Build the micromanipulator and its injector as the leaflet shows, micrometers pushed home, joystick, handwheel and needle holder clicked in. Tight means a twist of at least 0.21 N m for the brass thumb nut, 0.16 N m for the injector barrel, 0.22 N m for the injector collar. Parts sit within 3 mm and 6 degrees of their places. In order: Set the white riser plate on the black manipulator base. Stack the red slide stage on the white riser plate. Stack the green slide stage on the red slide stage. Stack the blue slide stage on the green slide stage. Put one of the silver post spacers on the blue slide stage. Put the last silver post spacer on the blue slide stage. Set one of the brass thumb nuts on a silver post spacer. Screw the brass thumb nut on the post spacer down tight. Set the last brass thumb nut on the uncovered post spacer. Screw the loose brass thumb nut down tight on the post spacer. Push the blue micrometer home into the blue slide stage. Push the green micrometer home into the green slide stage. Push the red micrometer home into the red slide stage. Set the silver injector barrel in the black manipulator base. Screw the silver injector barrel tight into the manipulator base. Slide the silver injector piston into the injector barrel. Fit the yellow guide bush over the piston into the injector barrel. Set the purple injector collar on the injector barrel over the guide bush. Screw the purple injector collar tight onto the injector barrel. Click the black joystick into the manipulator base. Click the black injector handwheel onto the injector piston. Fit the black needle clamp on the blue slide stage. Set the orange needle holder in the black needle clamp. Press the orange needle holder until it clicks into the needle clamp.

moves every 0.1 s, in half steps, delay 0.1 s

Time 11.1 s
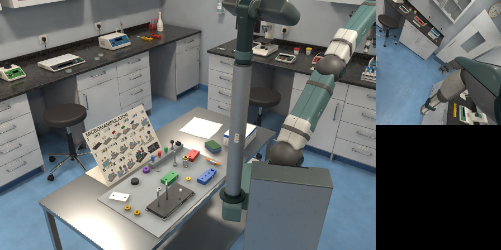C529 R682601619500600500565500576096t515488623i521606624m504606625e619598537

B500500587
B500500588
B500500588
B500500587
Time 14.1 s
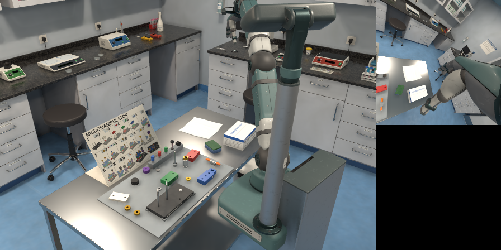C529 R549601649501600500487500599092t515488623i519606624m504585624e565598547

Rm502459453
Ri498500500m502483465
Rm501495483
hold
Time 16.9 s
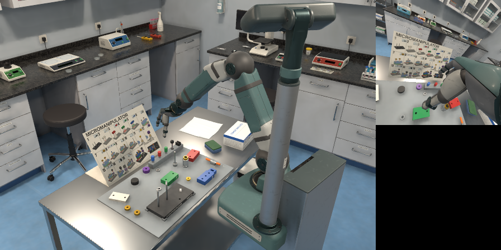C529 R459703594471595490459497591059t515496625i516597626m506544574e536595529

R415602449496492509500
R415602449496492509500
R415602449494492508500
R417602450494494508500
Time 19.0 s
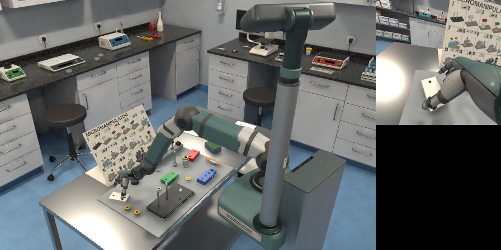C529 R415765567459588476450500587059t515496625i516597626m506544574e497648534

R500530500
R502518501
hold
hold
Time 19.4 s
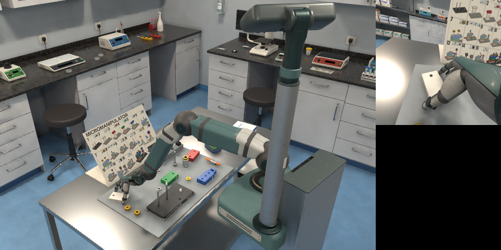C529 R415770567459588476450500587059t515496625i516597626m506544574e497651534

hold
R498498499509486489500t500504500i500496500
R494498498519470475500
R493496497523460471500t499500500i499500500
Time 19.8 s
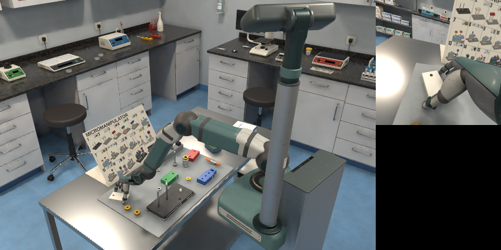C529 R415770567472594479439499579055t516499625i516594626m506544574e497651533

R494498498525458472500t499507501i500493501m500500499
R495498496526454474500t499518501i500482501m500500497
R495498496527452477500t500528499i501472499
R496500494530452480500t500526498i502477498m500500497
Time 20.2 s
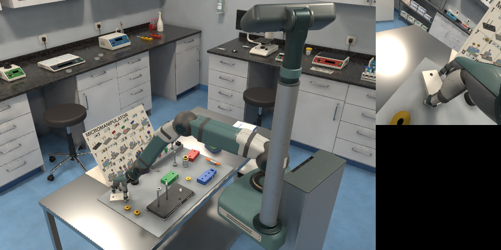C529 R415770567495600493416500555032t516514626i515577626m506544571e496651532

R494502493531452483500t500521496i502480495m500500497
R497500492532450485500i501485496m500500497
R499502493533452488500t498512498i500490498m500500497
R500502494535452493500t499509499i500493499m500500497
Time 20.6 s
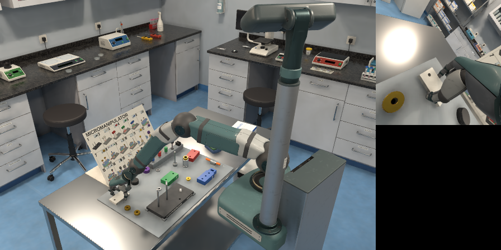C529 R415770566503599513403500526031t516515625i515577625m506544568e495651531

R501502492537452494500t499506499i500495499m500500497
R503504493538454497500t499504500i500496500
R503504493540456502500t499502500i500497500
R505504493543460505500m500500502
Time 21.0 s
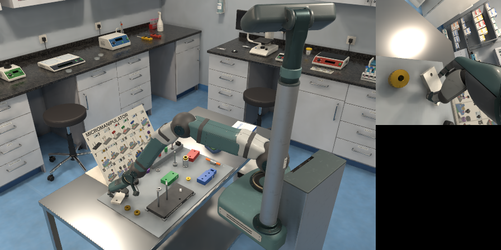C529 R415770566497591540400500493031t516515625i515578625m506544565e494650529

R505506493544462508500t500501500i501498500m500500503
R505506493544466510500m500500504
R504506495537474511500i500499500m500500503
R501502498507496503500m500500503
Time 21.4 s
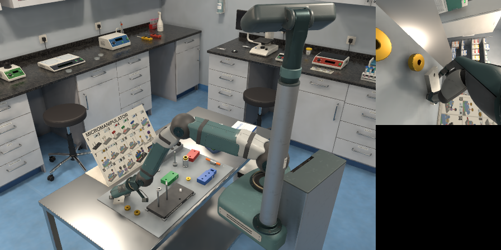C529 R416770566478574563405500468032t515514625i515579626m506544570e494652527

R495498502473520493500t500501500
R492496508450538490500m500500502
R492496508443548491500
R495496507443556496500t502501500
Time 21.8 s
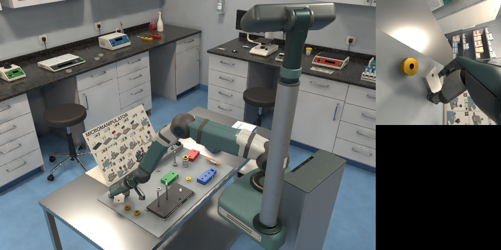C529 R415770566495591542400499491032t513514625i515578625m506544572e494651529

R497498507447558502500m500500501
R499498508456554505500
R500500506465546507500
R501500503481528505500
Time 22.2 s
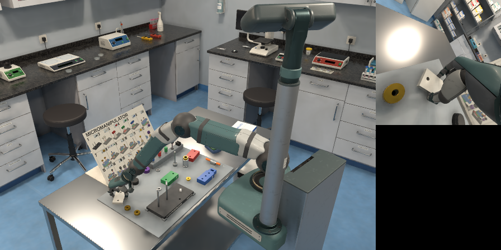C529 R415770566503599511404500529032t514514625i515578625m506544573e495652531

Rt501501500
hold
R499500502500500500500
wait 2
R500502500512486498500
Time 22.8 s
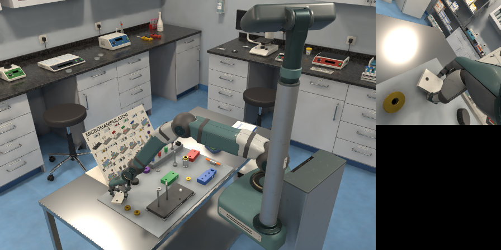C529 R415770566503600508406500533032t515514625i515578625m506544573e495652531

R501502498521470496500
R502504494526464494500t499499500i500501500
R500504494526466494500t498496500i500504500
R502504496517478496500t498494500i500506500
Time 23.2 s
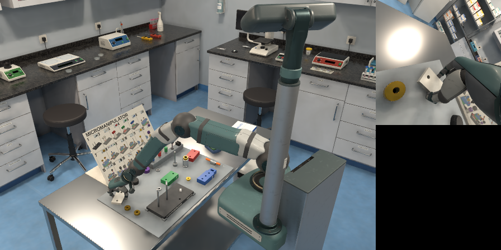C529 R415770566503597524401500512033t516514625i515579625m506544573e495651530

R501504498507490499500t498491500i500507500m500500501
Rt498491500
Rt499492500m500500501
Rt500502500i500496500m500500501
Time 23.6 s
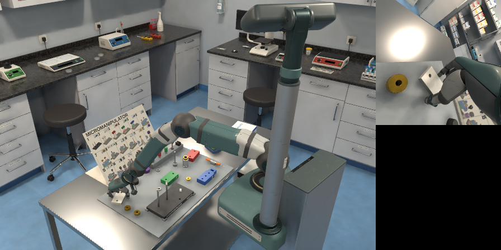C529 R415770566502596527400500508043t514505625i514584625m506544574e495651529

Rt501503500
hold
Rt501503500i501495500
Rt501503500
Rt501503500i501495500
Rt501504500i501495500
Rt500504500
Rt500504500i500495500
Rt500504500i500495500
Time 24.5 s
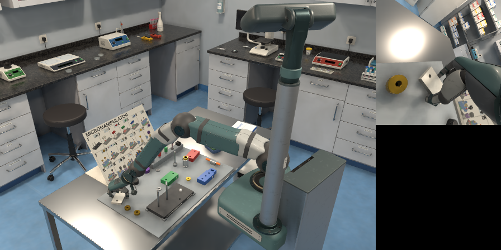C529 R415770566502596528400500508035t514511625i514578626m506544574e495651529

Rt500504500i500495500
Rt501504500i501494500
Rt501504500
Rt501505500i501499500
Rt501500500
Rt501503499i501494499
Rt500507499i501489498m500500497
Rt500510499i501486498
R502502501498502499500i501488498m500500497
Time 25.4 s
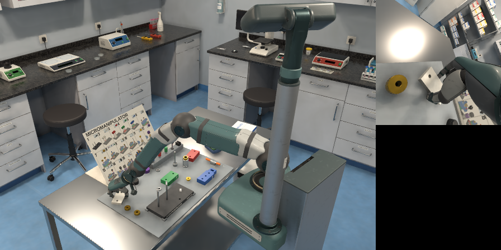C529 R415770566502596528400500508030t515515624i515576625m506544573e495651529

R501502503488514502500t501511499m500500497
R500502506479528504500m500500497
R501502507472536505500m500500497
R501502507471540507500
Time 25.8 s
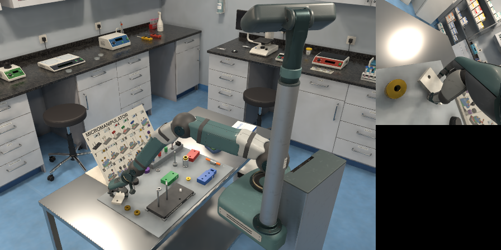C529 R415770566503598517402499521030t513515624i515575625m506544569e495651530

R501502507472542510500t503511499m500500497
R503502508471542512500
R504502506475540513500t504511499m500500497
R504502506477536512500
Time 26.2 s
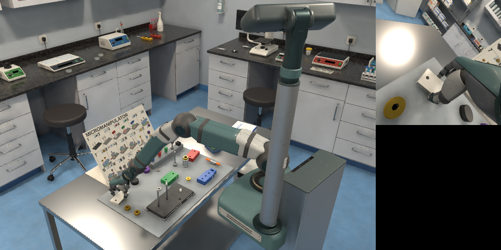C529 R415770566497600495414500551030t514515624i515575625m506544565e496652532

R503502503485524509500m500501498
R502500501
R504482500
R512460497
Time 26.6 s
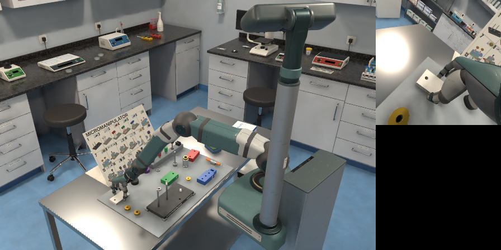C529 R415770566492599489420500560030t515515624i515575625m506545563e496650532

R541436491503496499500
R571424482505494498500
R593418476506496496500
R603418472504496495500
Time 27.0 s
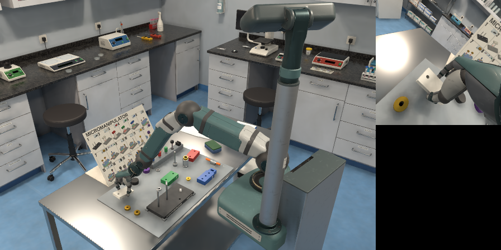C529 R425757564493599492418499558030t516515624i515575625m506545563e502630531

R608422472504496495500
R610424471505496493500
R612428471505496493500
R612434471505496493500t499511499m500500499
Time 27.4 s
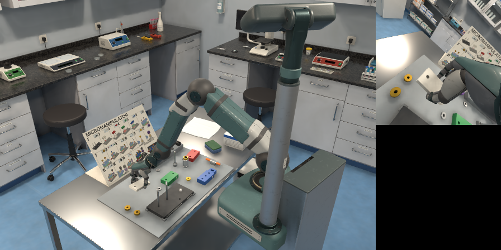C529 R448740558496600496417499555030t516515624i515575625m506545563e515609526

R602452474505498493500
R585472479504498495500
R550494489502498496500
R519508497
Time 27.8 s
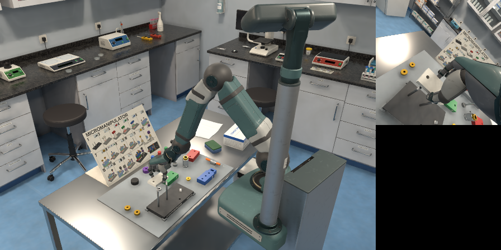C529 R467732553498600499416499554030t515515624i515575625m506545562e525599523

R502514501
R499510502
R500506500
hold
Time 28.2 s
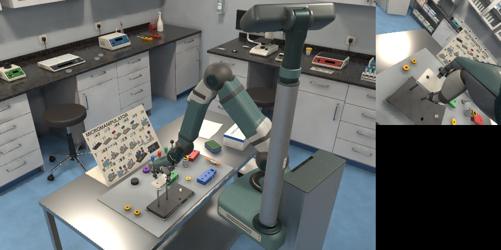C529 R468734553499600499416500554030t515515624i515575625m506545562e524600523

hold
hold
R501508503497504501500
R500516504497508503500
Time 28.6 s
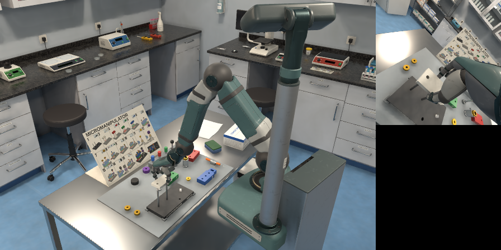C529 R468736553499600498417500555030t515515624i515575625m506545562e523601524

R501518503
R500516500
R500514500
R500512500
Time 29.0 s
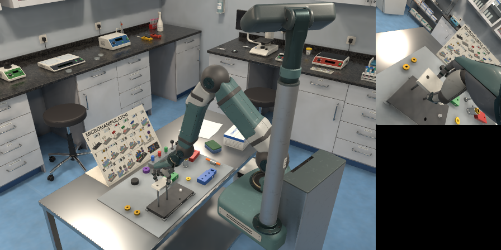C529 R468739553498600497417500556030t515515624i515575625m506545562e521603526

hold
hold
hold
R501510498
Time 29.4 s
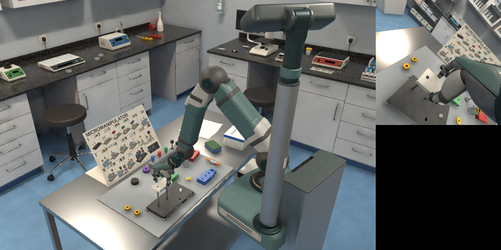C529 R468739553498600497417500556030t515515624i515575625m506545562e520604526

R501520498
R500522500
R500514500
R500508500
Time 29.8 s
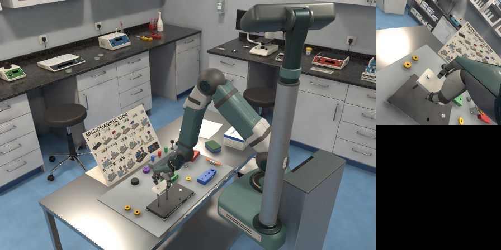C529 R468743553498600497417500556030t515515624i515575625m506545562e518607527

hold
R500500500
hold
R500502500
R500524500500498500500
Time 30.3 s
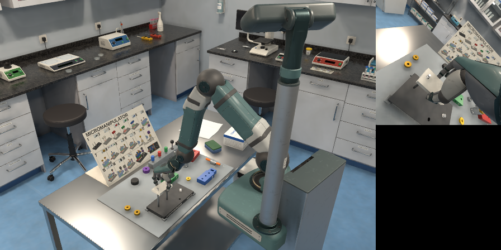C529 R468744553498600497417500556030t515515624i515575625m506545562e517607527

R498550499503496499500
R498566499503496499500
R498566499503496499500
R500558500
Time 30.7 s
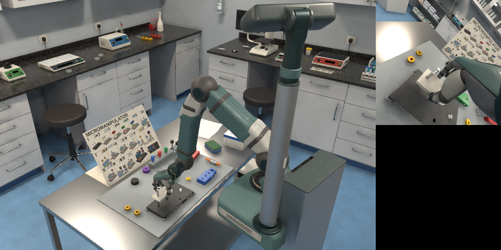C529 R468756553499600498416500554030t515514624i515574625m506545562e511617531

R500550500
R500536500
R498524499
hold
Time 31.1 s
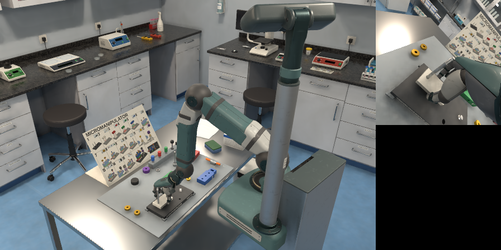C529 R468764553499600499416500554030t515514624i515574625m506545562e507624534

R501502498
R500500500
hold
hold
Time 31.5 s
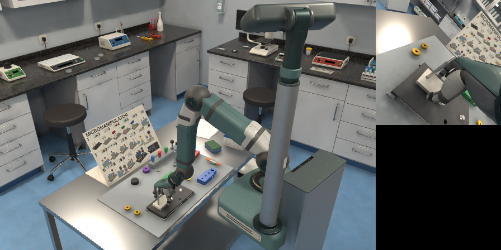C529 R468764553499600499416499554030t515514624i515574625m506545562e507625534

R500502500
R498506499
hold
hold
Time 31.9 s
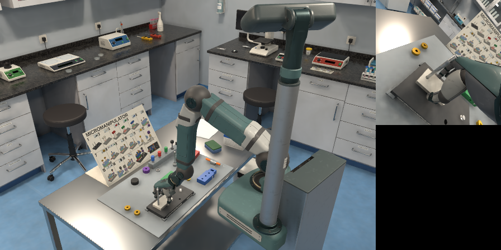C529 R468765553499600499416500554030t515514624i515574625m506545562e507625534

hold
Rt500506500i501495500
Rt500501500i500500501
Rt500498500i500502500
R501504498t500496500i500504500
Rt500490500i500512500m500499503
R501504498t500489500i500513500m500499507
Rt500489499m500498507
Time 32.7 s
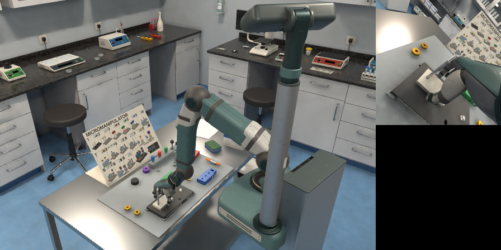C529 R468765553499600499416499554044t515506625i515585626m506544566e507625534

Rt500493499i501506499m500500506
R501482498i501501500m500500505
R500446500i500499500m500501504
R500416500t500504500
